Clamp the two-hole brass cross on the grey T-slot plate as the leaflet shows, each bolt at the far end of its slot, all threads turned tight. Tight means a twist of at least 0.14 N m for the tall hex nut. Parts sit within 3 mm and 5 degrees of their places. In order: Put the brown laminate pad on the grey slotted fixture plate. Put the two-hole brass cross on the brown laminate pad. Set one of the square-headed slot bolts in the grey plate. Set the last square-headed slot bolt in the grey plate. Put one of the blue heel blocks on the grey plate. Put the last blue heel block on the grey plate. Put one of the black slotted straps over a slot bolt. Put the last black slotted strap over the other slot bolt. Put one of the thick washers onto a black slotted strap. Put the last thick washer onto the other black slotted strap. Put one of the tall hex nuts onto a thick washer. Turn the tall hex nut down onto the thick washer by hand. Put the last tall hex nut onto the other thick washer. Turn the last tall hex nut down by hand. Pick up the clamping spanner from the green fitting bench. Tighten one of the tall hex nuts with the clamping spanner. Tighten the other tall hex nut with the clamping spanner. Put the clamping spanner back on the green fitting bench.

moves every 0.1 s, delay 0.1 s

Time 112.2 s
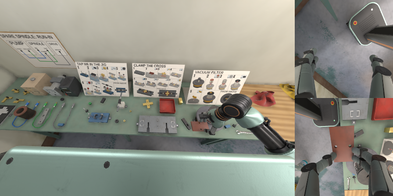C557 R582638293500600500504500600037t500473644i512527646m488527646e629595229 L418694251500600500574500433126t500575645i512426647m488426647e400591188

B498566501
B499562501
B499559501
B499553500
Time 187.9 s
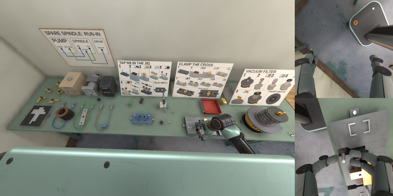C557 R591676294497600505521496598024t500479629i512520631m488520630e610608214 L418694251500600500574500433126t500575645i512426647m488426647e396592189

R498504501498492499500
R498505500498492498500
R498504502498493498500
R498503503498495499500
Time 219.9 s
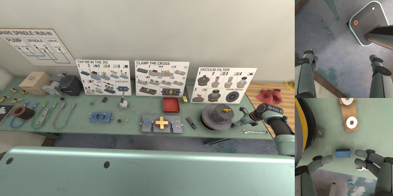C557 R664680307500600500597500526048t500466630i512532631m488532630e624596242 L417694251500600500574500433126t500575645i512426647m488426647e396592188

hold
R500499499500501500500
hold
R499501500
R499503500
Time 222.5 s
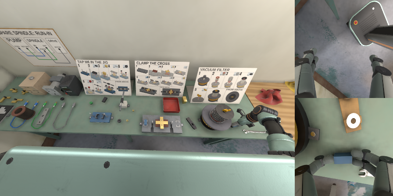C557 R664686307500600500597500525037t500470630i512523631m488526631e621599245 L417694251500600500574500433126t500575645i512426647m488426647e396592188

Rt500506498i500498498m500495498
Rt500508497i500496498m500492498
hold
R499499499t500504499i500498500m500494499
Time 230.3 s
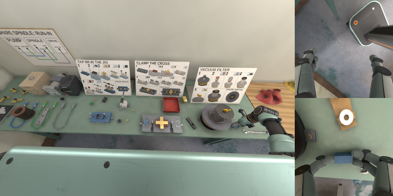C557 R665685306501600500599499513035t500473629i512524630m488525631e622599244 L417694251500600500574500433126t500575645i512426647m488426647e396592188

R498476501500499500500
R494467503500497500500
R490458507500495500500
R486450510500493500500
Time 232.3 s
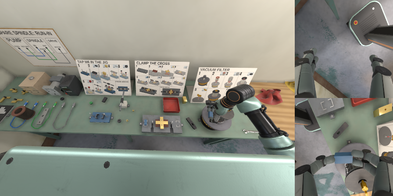C557 R597647311500600501525499597035t500473629i512524630m488525631e619603235 L417694251500600500574500433126t500575645i512426647m488426647e396592188

R474540493500489500500
R480532494500491499500
R486522496500493499500
R492512498500496500500
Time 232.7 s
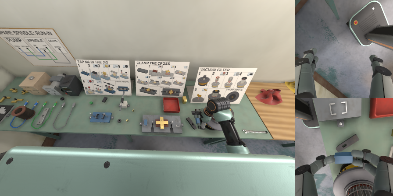C557 R585665308500600500507500600034t500473629i512524630m488525631e596621230 L418694251500600500574500433126t500575645i512426647m488426647e396592189

R497505499
hold
hold
hold
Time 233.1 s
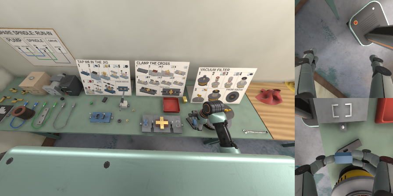C557 R583669307500600500504500600034t500473629i512524630m488525631e591623229 L418694251500600500574500433126t500575645i512426647m488426647e396592189

hold
B500503500
B500514500
B500529500
B500542501
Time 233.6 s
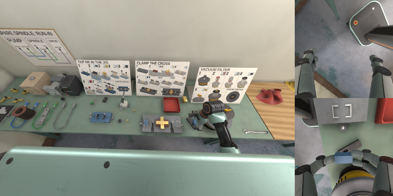C557 R582669307499600500504500600034t500473629i512524630m488525631e590623229 L417693251499600500574500433126t500575645i512426647m488426647e394592189

B500548501
B500545501
B500533501
B501516501
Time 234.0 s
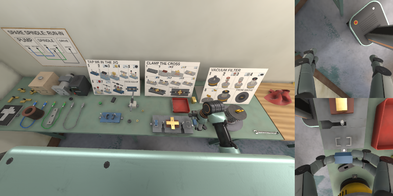C557 R583668307500600500504500600034t500473629i512524630m488525631e593623229 L418694251501600500574500433126t500575645i512426647m488426647e398591189

hold
hold
hold
hold
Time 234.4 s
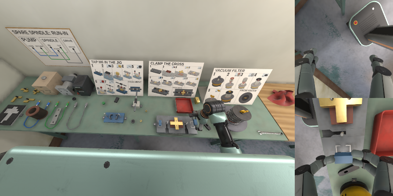C557 R583669307500600500504500600034t500473629i512524630m488525631e592622229 L418693251500600500574500433126t500575645i512426647m488426647e396592188

hold
hold
hold
hold
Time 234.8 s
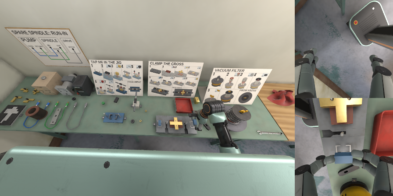C557 R583668307500600500504500600034t500473629i512524630m488525631e593623229 L418694251500600500574500433126t500575645i512426647m488426647e397592189

hold
R500505500
R498511499500499500500
R497513499
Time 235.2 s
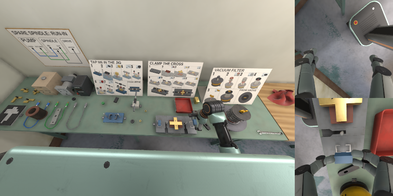C557 R582670307500600500504500600034t500473629i512524630m488525631e590623229 L417694251500600500574500433126t500575645i512426647m488426647e396592189

R498511499500499500500
R500509499
R500508500
hold
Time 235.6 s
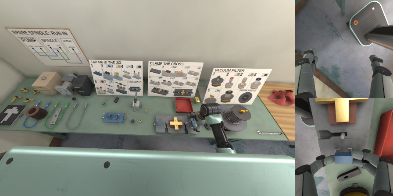C557 R582675307500600500503500600034t500473629i512524630m488525631e588624228 L418694251500600500574500433126t500575645i512426647m488426647e396592189

hold
R500499500
hold
hold
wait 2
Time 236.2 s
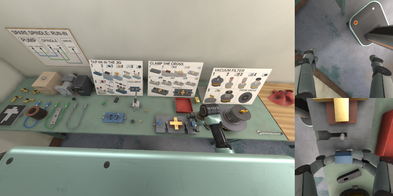C557 R582676307500600500502500600034t500473629i512524630m488525631e587624228 L418694251500600500574500433126t500575645i512426647m488426647e396592189

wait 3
R499499500500499500500
R499500500
R500501500
R500502500
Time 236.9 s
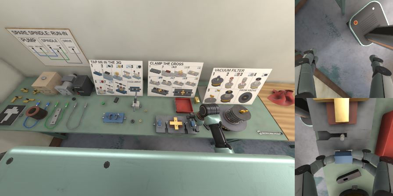C557 R582677307500600500502500600034t500473629i512524630m488525631e587624228 L418694251500600500574500433126t500575645i512426647m488426647e396592189

R500503499
R500503499
R500503499
R500502500
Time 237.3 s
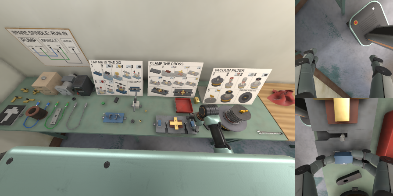C557 R582678307500600500502500600034t500473629i512524630m488525631e586625228 L418694251500600500574500433126t500575645i512426647m488426647e396592189

R500502500
R500502500
R500499500
hold
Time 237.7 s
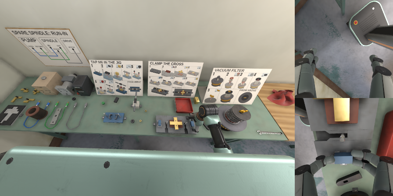C557 R582679307500600500502500600034t500473629i512524630m488525630e586625228 L418694251500600500574500433126t500575645i512426647m488426647e396592189

hold
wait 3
Rt500505498i500496498m500496498
Rt500501500i500499500m500499500
Rt500499500i500501500m500501500
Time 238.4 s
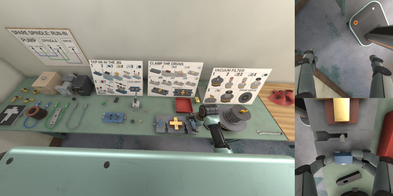C557 R582679307500600500502500600035t500473629i512524630m488525631e586625228 L418694251500600500574500433126t500575645i512426647m488426647e396592189

Rt500498500i500503500m500502500
R500500499t500497500i500504500m500504500
Rt500495500i500506500m500506500
Ri500505500
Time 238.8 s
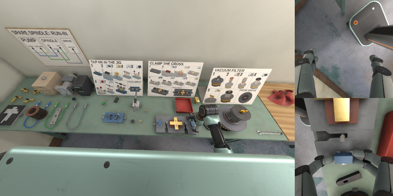C557 R582679307500600500502500600041t500469630i512527631m488528631e586625228 L418694251500600500574500433126t500575645i512426647m488426647e396592189

Rt500498500
hold
hold
R500498500
R500492500
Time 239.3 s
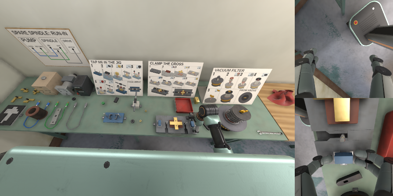C557 R582679307500600500502500600048t500467630i512531631m488532631e586625228 L418694251500600500574500433126t500575645i512426647m488426647e396592189

R501487500500498500500
R504486500500494500500
R508487500499488500500
R510491501500479500500
